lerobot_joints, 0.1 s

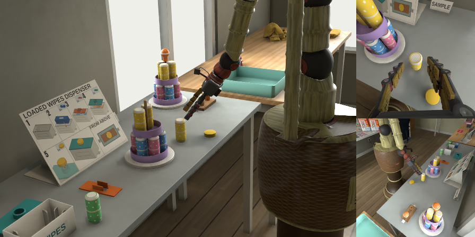R joints 5 2 59 98 102 29 34, 563 82 134, 44 43 -79, 70 -72 0, 63. Torso joints 282. Camera -828 1301 901, 71 -59 -39, -65 -75 -5
{"j1.pos": 5.3, "j2.pos": 2.4, "j3.pos": 59.2, "j4.pos": 97.9, "j5.pos": 102.3, "j6.pos": 28.7, "j7.pos": 33.6, "grip.pos": 47, "t1.pos": 281.6}

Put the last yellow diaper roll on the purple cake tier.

{"j1.pos": 3.0, "j2.pos": 5.8, "j3.pos": 62.1, "j4.pos": 92.6, "j5.pos": 106.5, "j6.pos": 28.1, "j7.pos": 31.3, "grip.pos": 28, "t1.pos": 281.6}
